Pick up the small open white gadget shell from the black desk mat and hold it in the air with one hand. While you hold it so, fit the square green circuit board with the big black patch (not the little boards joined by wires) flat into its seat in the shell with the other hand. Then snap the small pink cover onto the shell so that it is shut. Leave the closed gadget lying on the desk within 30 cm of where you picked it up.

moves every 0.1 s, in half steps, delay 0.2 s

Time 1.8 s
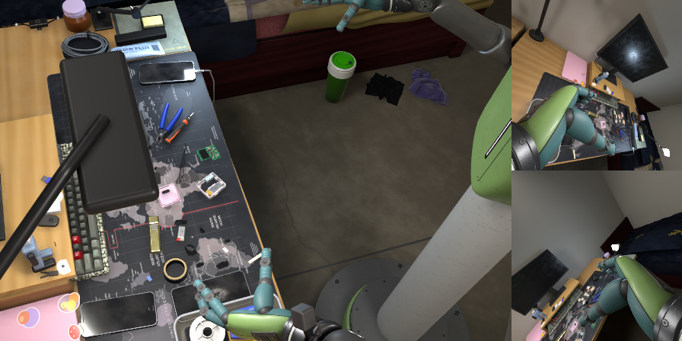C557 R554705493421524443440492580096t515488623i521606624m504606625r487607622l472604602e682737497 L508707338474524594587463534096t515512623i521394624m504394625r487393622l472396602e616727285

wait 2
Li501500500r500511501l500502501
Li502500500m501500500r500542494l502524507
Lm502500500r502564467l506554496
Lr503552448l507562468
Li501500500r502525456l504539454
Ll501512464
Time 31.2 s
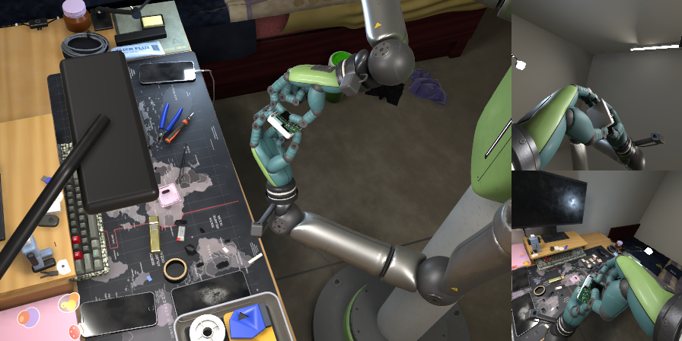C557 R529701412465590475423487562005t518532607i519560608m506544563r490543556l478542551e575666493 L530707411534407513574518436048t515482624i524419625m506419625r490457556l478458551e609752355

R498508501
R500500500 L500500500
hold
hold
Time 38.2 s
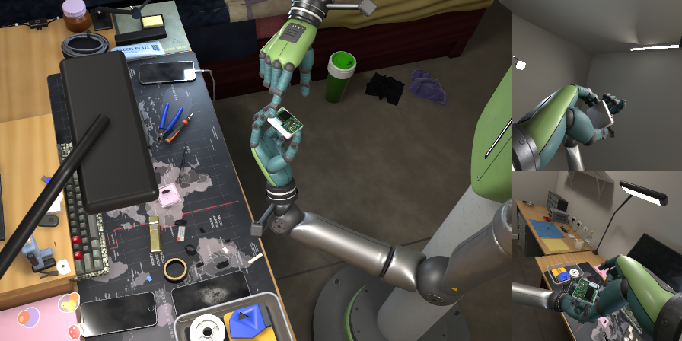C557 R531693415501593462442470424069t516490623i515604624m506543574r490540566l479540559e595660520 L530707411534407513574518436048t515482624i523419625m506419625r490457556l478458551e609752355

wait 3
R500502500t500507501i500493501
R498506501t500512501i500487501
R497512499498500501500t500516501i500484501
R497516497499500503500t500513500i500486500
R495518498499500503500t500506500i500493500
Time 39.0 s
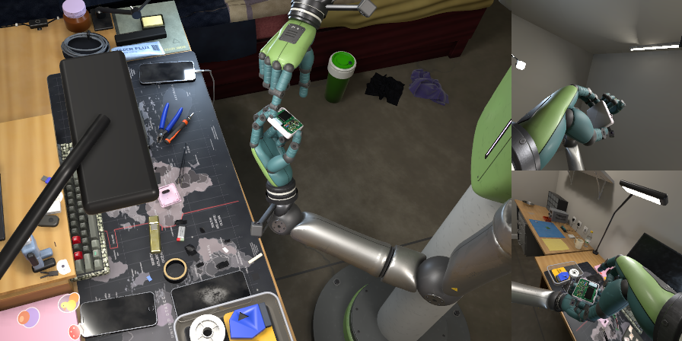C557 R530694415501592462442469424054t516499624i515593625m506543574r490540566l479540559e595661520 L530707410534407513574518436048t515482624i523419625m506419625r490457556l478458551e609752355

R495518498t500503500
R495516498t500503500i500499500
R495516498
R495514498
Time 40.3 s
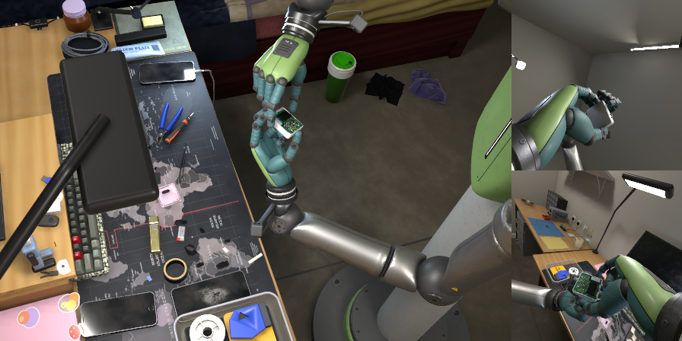C557 R528701414500592461443468425037t516510624i515581625m506543574r490540566l479540559e593665519 L530707411534407513574518436048t515482624i523419625m506419625r490457556l478458551e609752355

Rt500504500i500495500
Ri499500500
Rt500504500i500501500
Rt500504500
Rt499504500
Rt500504500i500495500
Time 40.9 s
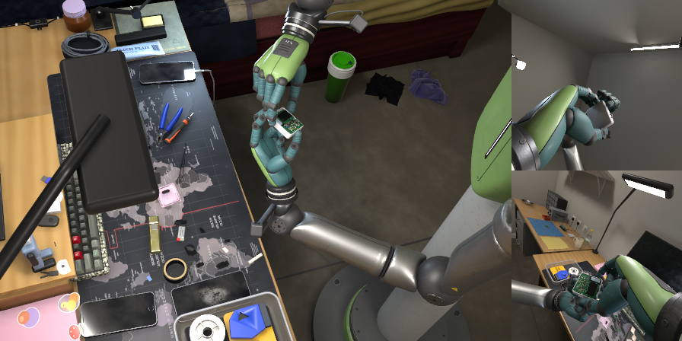C557 R528701414499592461443468425031t515516624i515579625m506543574r490540566l479540559e593665519 L530707411534407513574518436048t515482624i523419625m506419625r490457556l478458551e609752355

Rt500514498i501484498m500500498r500500498l500500498
Rt502524494i503474495m500500497r500500497
Rt502528492i503472493m500500497l501500497
Rt502529492i503471493m500500497r500500497
Ri503471492m500500497r500500497l501501498
Rm500500497l500500498
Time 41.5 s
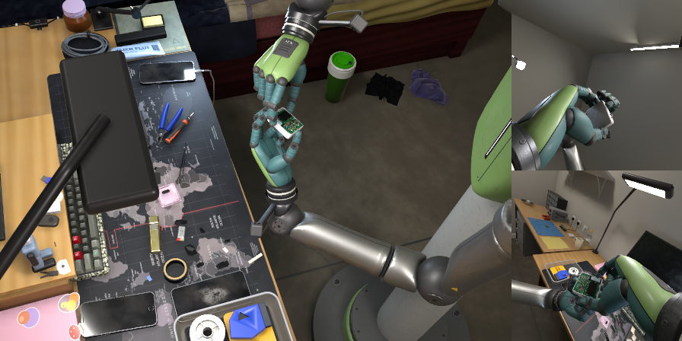C557 R528701414499592461442468425026t515519624i515577625m506543571r490540563l479540557e593665519 L530707410534407513574518436048t515482624i524419625m506419625r490457556l478458551e609752355

Rm500500497r500500497l500500498
Lt503474494i499515498m500514498
Rm500500497r500501497l500501498 Lt501491499i500505500m500505500
Lt500501500i500499500m500499500
Rm500500497l500501498 Lt500501500i500499500
Rm500501498r499501499l500501498 Lt500501500i500498500m500498500
Lt500502500i500498500m500498500
Lt500506500i500494500m500494500r500501501l500501501
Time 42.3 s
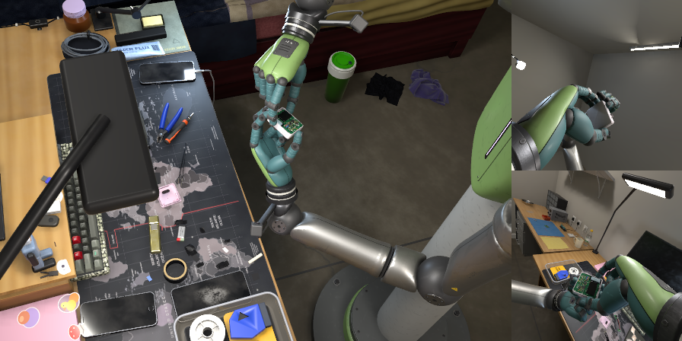C557 R528701414500592461443468425026t515519624i515577625m506544564r491541557l478541552e593665519 L530707411534407513574518436052t515484624i524417625m506417626r490457556l478458551e609752355

Rm500501499r500501499 Lt500512500i500491500m500491500r500500503l500502504
Lt500510500i500494500m500494500r500502506l500501503
Lt500505500i500499500m500498500r500501503l501502503
Li500503500m500503500r500503504l501501504
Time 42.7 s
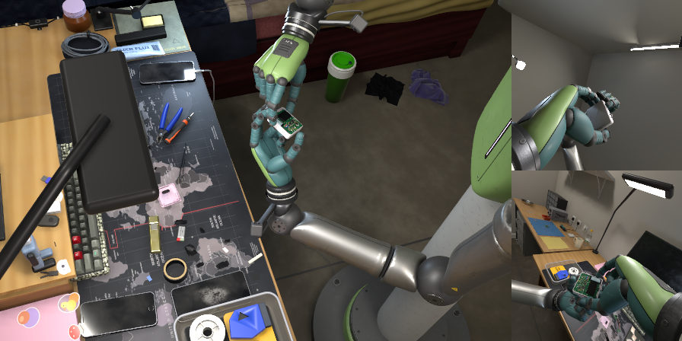C557 R528701414499592461443468425027t515519624i515577625m506545563r490542557l478542551e593665519 L530707411534407513574518436063t515490625i524411626m506411626r490458557l478459553e609752355

Lr500502503l501501504
Lr500501503
Lr500500502
L500502500l500500501e494500489
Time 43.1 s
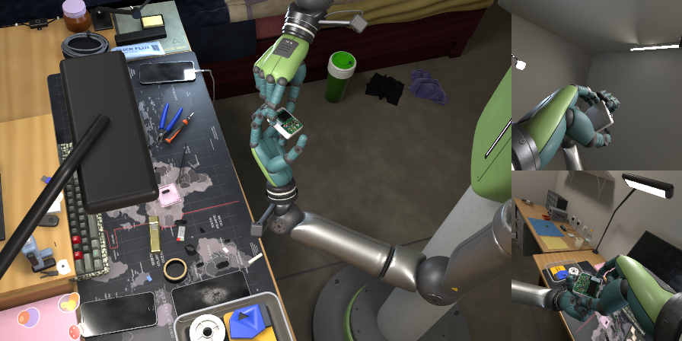C557 R528701414499592461442468425027t515519624i515577625m506545563r490542556l478542551e593665519 L530707410534407513574518436069t515495625i524411626m506411626r490460563l479461557e609752355

L497506499r500499502
L495514498
R499500503 L492522494498500501500
R497500503498502501500 L487526488493500505500
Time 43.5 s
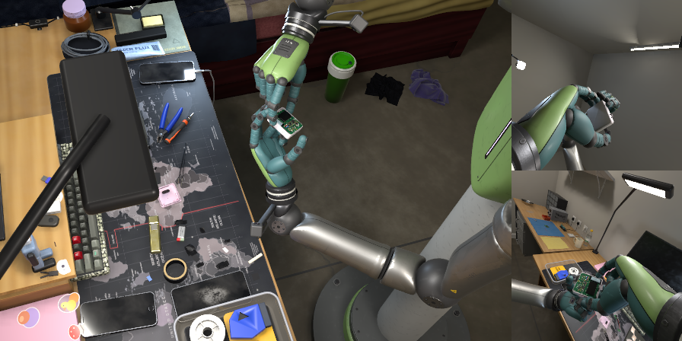C557 R528701414499592461443468425027t515519624i515577625m506545563r490542556l478542551e593665519 L530708410534407513574518436068t515495625i524411626m506412626r490460565l478461559e609752354

R490502514497506499500 L482524474484498510500
R482504526499512496500e510490509 L480520461475496513500
R471506542498520494500 L477512449464494519500
R463508556497528492500 L477504436456492526500
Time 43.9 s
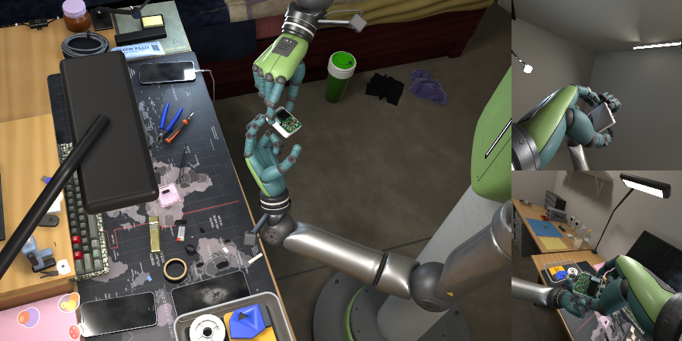C557 R527701416499592460440468427027t515519624i515577625m506545563r490542556l478542551e594665520 L527713407538410521574516435068t515495625i524411626m506412626r490459566l478461559e604752348

R458518562497532492500 L476498434452492528500e468482416
R456528560497536491500 L476496432451492528500e471480425
R459548553496538489500 L477496434451494528500e469472420
R463564545496542489500 L477496436451492528500
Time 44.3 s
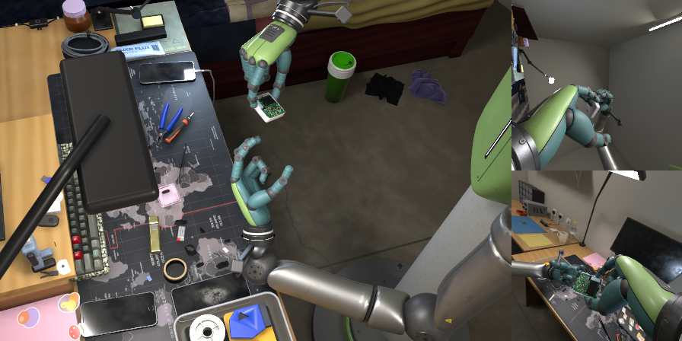C557 R518704428495591459424470442027t515519624i515577625m506545563r490542556l478542551e598663523 L523715394551430550575508435068t515495625i524411626m506412626r490459566l478461559e597748330

R470580534496544489500 L478498444453492529500
R474590528498544488500 L479498454456492531500
R473596526495546487500 L478502469457490534500
R471596527495548487500 L478504480458490536500
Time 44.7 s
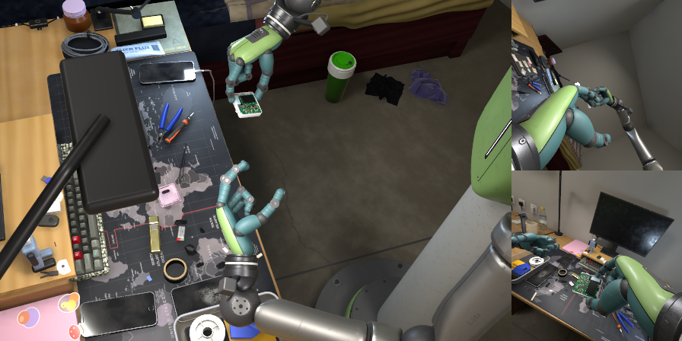C557 R511716436491590458409475466027t515519624i515577625m506545563r490542556l478542551e598662523 L519715383559460571578502437068t515495625i524411626m506412626r490459566l478461559e591742316

R470598530495548487500 L478504487458490538500
R471596527496546489500 L480506490460488538500
R472598529496548489500e494580470 L482504492460488538500
R472598529495548487500 L482504492458490538500
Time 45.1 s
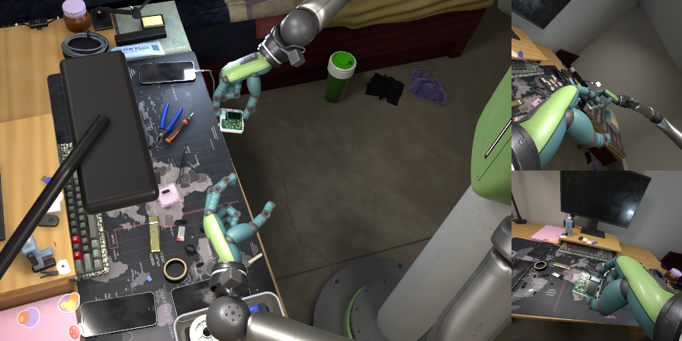C557 R504740443485590459401485503027t515519624i515577625m506545563r490542556l478542551e596684519 L513718378557506582582505442068t515495625i524411626m506412626r490459566l478461559e585732303

R471594527495546487500 L480506492458490538500
R475592524496544489500 L481508494460490538500
R480586520499538490500e488552455 L483506493459488540500
R483576517499528492500e488538460 L483506495460488538500
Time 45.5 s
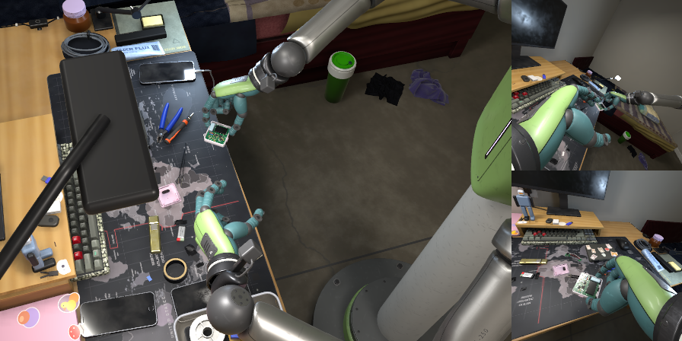C557 R497760449480590461407495537027t515519624i515577625m506545563r490542556l478542551e594699511 L509721377544545578584511446068t515495625i524411626m506412626r490459566l478461559e583725296

R489560510499518496500e493530469 L486506496465490534500
R497546503 L488506496471492527500
R498528501500502500500 L493504498481496517500
R500518500 L496502499489498510500
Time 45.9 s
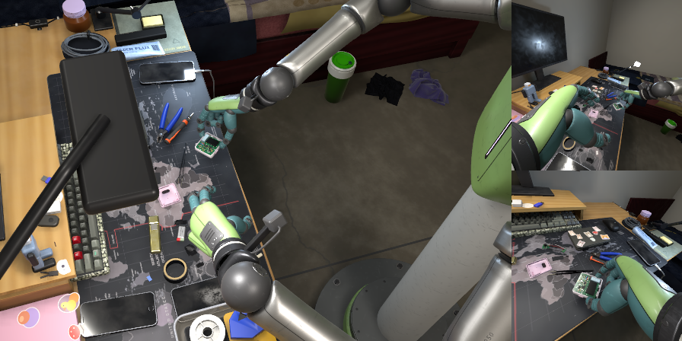C557 R494774452478590463415500553027t515519624i515577625m506545563r490542556l478542551e593705505 L505723375524572565584518448068t515495625i524411626m506412626r490459566l478461559e582721291

L498502501496498506500
R500502500
L500500500500500500500
hold
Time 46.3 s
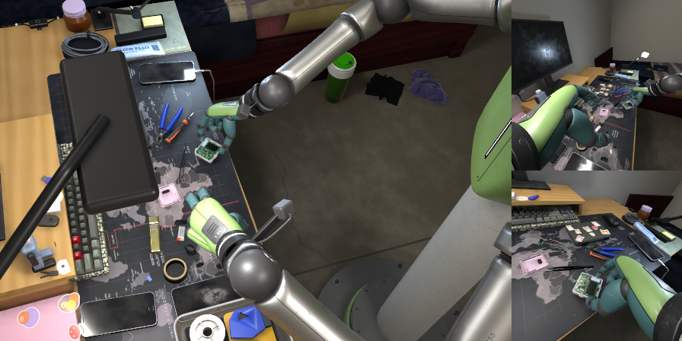C557 R494779452477590464415500553027t515519624i515577625m506545563r490542556l478542551e593707503 L503724375515580558583521448068t515495625i524411626m506412626r490459566l478461559e582719290

hold
R502504499
R500508500
R500510500
R500510500
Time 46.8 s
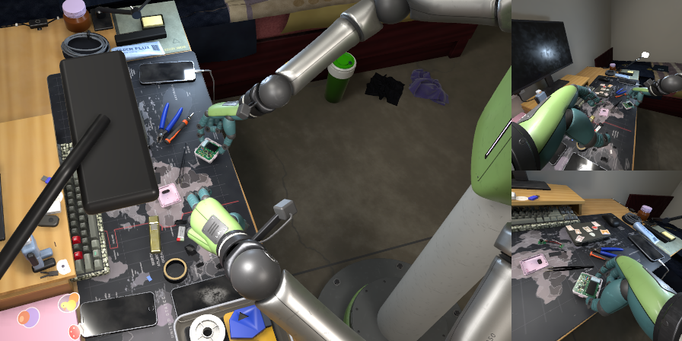C557 R494779452477590464415500553027t515519624i515577625m506545563r490542556l478542551e593707503 L503724375515580558583521448068t515495625i524411626m506412626r490459566l478461559e582719290

R500510500
R500510500
R500510500
R500500500
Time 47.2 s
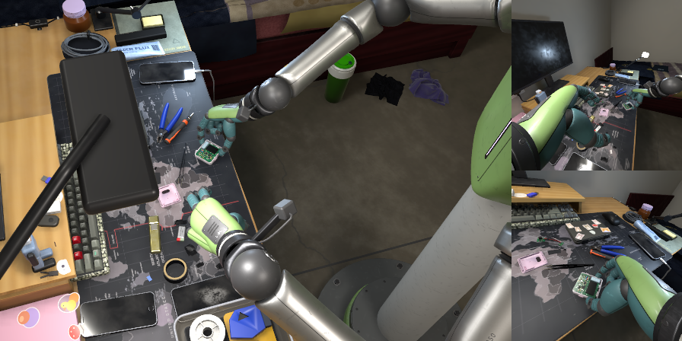C557 R494781452477590464416500553027t515519624i515577625m506545563r490542556l478542551e593709502 L503724375515580558583521448068t515495625i524411626m506412626r490459566l478461559e582719290

hold
hold
hold
hold
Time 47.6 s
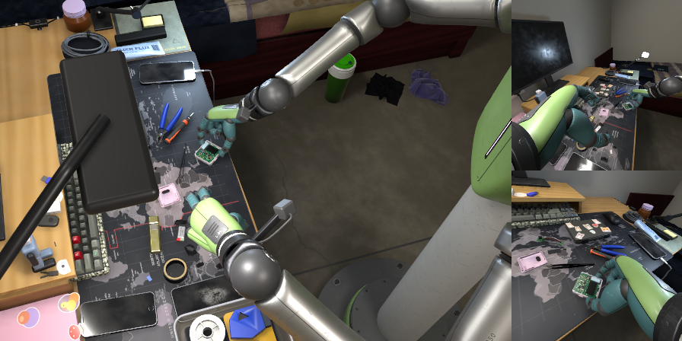C557 R494782452477590464416500553027t515519624i515577625m506545563r490542556l478542551e593709502 L503724375515580558583521448068t515495625i524411626m506412626r490459566l478461559e582719290

hold
Rt503526493i503474494r500501500
Rt501512498i501488498
Rt500499500i500501500r500499500
Rr500499500
Rt500499500i500501500
Rt500498500i500502500
Rt500496500i500503500
Rt500491500i500507500m500499505r500500503l500499504
Rt500494500i500504500m500498507r500499504l500499503
Rt500497500i500501500m500499508r500499507l501498506
Rm500500506l500499503
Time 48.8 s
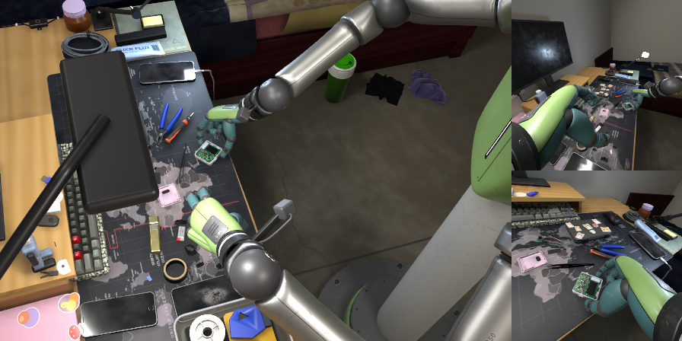C557 R494782452477590464415500553036t515513624i515582625m506545563r490542557l478541552e593709501 L503724375515580558583521448068t515495625i524411626m506412626r490459566l478461559e582719290

R500492500m500500505r500499504l500500503
R500484500r500500502l500500502
R500470500r500500502
R500462500
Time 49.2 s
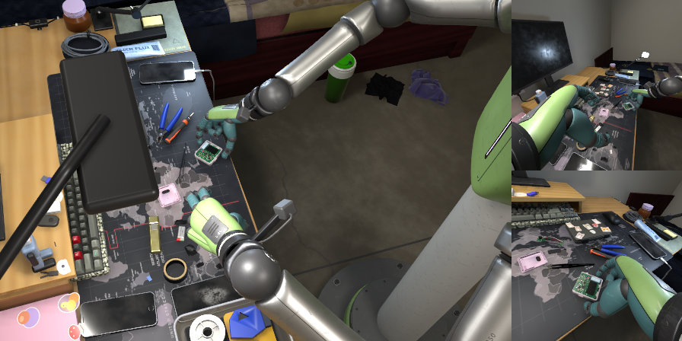C557 R494781452477590464416500553039t515510624i515584625m506544572r490541564l478540557e593709502 L503724375515580558583521448068t515495625i524411626m506412626r490459566l478461559e582719290

R500468500l500500501
Rr500500501
hold
hold
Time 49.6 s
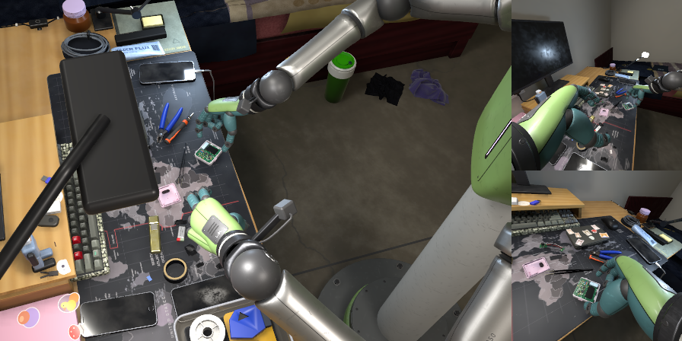C557 R494775452477590464416500554039t515510624i515583625m506543574r490541565l478540558e593706504 L503724375515580558583521448068t515495625i524411626m506412626r490459566l478461559e582719290

Rl501499501
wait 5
R500504500
R500508500
R500510500500502500500
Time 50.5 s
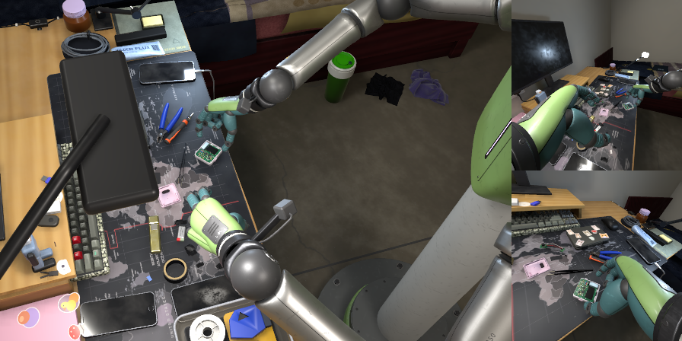C557 R494774452477590464415500553039t515510624i515583625m506543574r490540566l479539560e593706504 L503724375515580558583521448068t515495625i524411626m506412626r490459566l478461559e582719290

R498510501
R498510501
R501510502502500499500
R501510502
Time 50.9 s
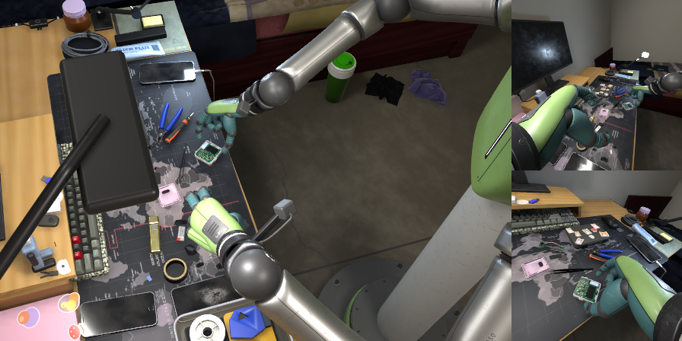C557 R494777452477590464416500554039t515510624i515583625m506543574r490540566l479539560e593707503 L503724375515580558583521448068t515495625i524411626m506412626r490459566l478461559e582719290

R500510500
R500510500
R500510500
R500510500
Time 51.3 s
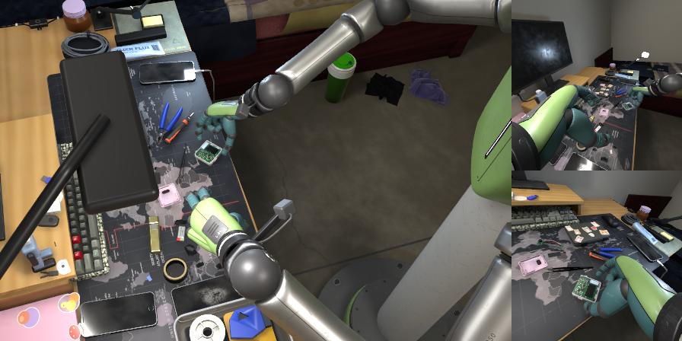C557 R494779453477591465416500554039t515510624i515583625m506543574r490540566l479539560e593708502 L503724375515580558583521448068t515495625i524411626m506412626r490459566l478461559e582719290

R499510498e497500497
R499510498e497500497
R500510500e499502496
R501512502
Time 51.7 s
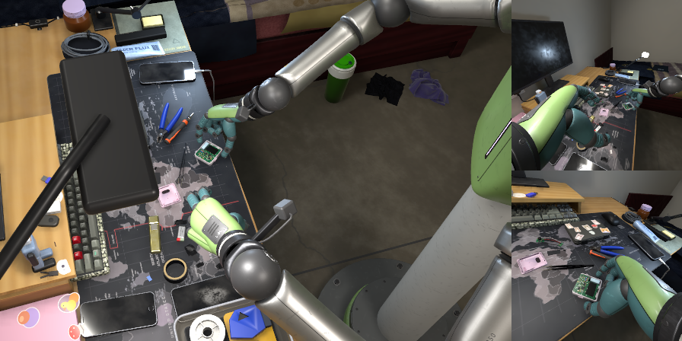C557 R494781452477591464416500554039t515510624i515583625m506543574r490540566l479539560e593709502 L503724375515580558583521448068t515495625i524411626m506412626r490459566l478461559e582719290

R500510500
R500500500
hold
hold
hold
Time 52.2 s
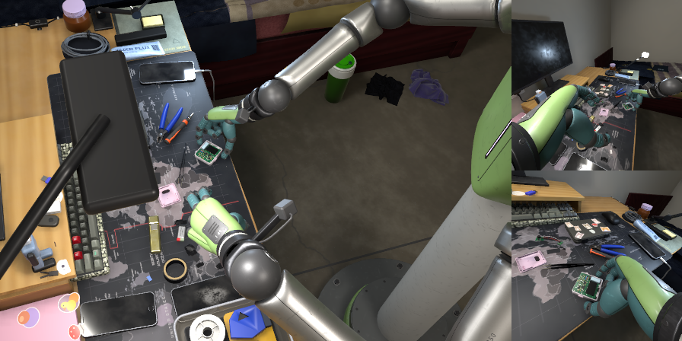C557 R494782452477591465416500554039t515510624i515583625m506543574r490540566l479539560e593709501 L503724375515580558583521448068t515495625i524411626m506412626r490459566l478461559e582719290

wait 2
R500500500
Rt500502500i500497500
Rt500504500i500495500
Rt500504500i500495500
Rt500504500i500495500
Rt500504500i500495500
Rt500504500i500495500
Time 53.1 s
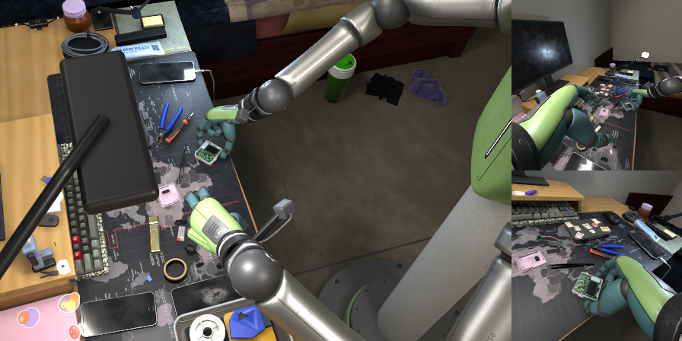C557 R494782452477591465416500554033t515513624i515579625m506543574r490540566l479539560e593709501 L503724375515580558583521448068t515495625i524411626m506412626r490459566l478461559e582719290

Rt500499500i500501500
Rt501509499i501490499m500500499r500500499l500501499
R500500500t501521496i502480496m500500497r500500497l500500497
Rt502529493i503472492l501500497
Rm500500497r500500497l501500497
Rt502530493i504471492m500500497r500500497l501501497
Rm500500497
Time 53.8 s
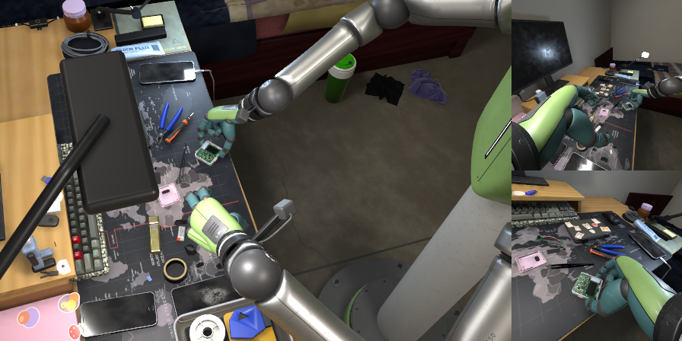C557 R494782452477591465416500554028t515517624i515575625m506544572r490540564l479539558e593709501 L503724375515580558583521448068t515495625i524411626m506412626r490459566l478461559e582719290

Rt502530492m500500497r500500497l500500498
Rm500500497r500500497l500500498
R500498500 Lt500502500i500498500m500498500
R500492500m500500497r499501497l500501498 L502498499504502494500
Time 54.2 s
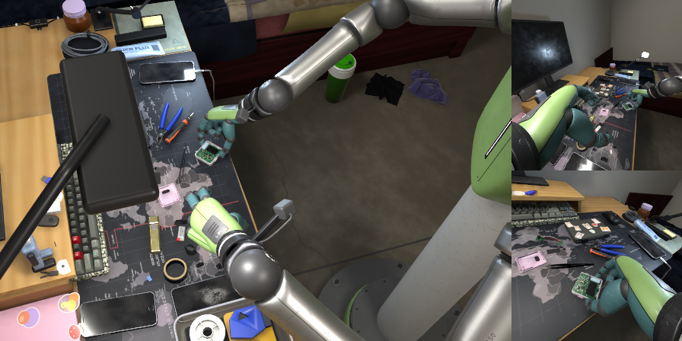C557 R494782452477591465416500554027t515517624i516575625m506544568r491540561l479540555e593709501 L503724375515580558583521448068t515495625i524411626m506412626r490459566l478461559e582719290

R500484500 L503498497513504489500
R504468494501494502500 L506496494522506479500
R511450488501488504500m500501498r500501499l500501499 L510494492532508470500
R518434479502476506500 L512492492539510465500
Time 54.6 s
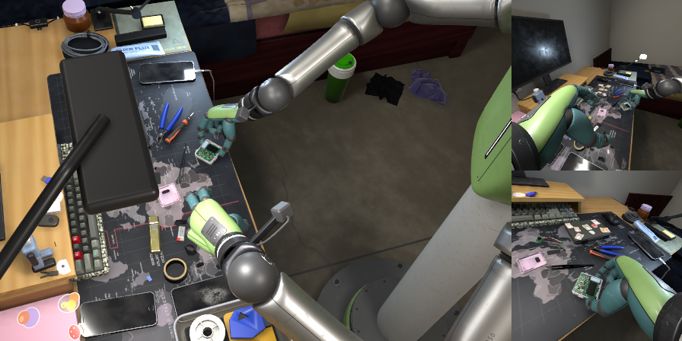C557 R494781453477591465416500554027t515518624i516575625m507544565r490541558l479540552e593709502 L504724374519577561583520448071t515496625i524410626m506410626r490459566l478461559e582719290

R525426470503466509500e508456542 L514492491542510462500
R533418463504458511500t503529492r500501499e509448543 L514494493543512459500
R536414458504454511500e508444542 L514494493543512459500
R537414455504452511500e505438537 L515494495543512459500
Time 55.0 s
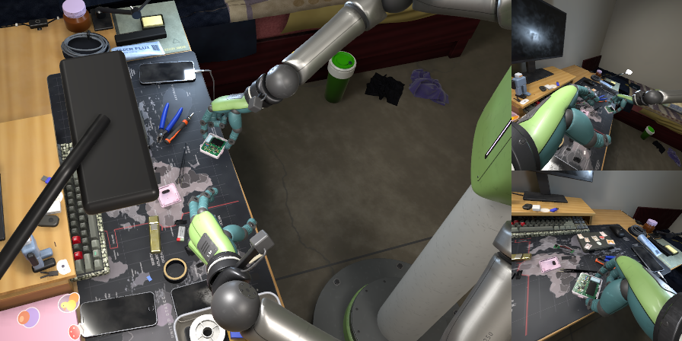C557 R498767448479590463408495540027t515518624i516575625m506545563r490542557l478541551e595702509 L507721373540551576584513447072t515497625i524410626m506410626r490459566l478461559e583724294

R537412455505452513500e503432531 L517494494543512459500
R538414457503452514500e499426526 L518494496541512460500
R538412457502452512500 L516496498543512459500
R535412456504452511500 L518496508544510463500
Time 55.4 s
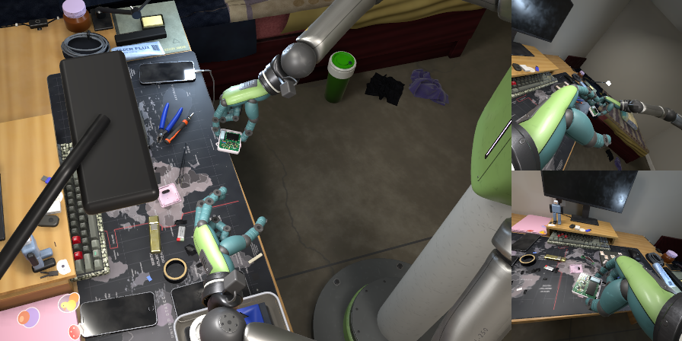C557 R507746437484590460401483501027t515518624i516575625m506545563r490542556l478541551e596685518 L512718372558504582582505442072t515497625i524410626m506410626r490459566l478461559e585732303

R535410456505452513500 L520498520545510467500
R534418458504454511500e484380491 L519500536543510472500
R532424459503458509500e480360473 L517500547541510477500
R525436468503466508500e485370465 L515500548534508483500
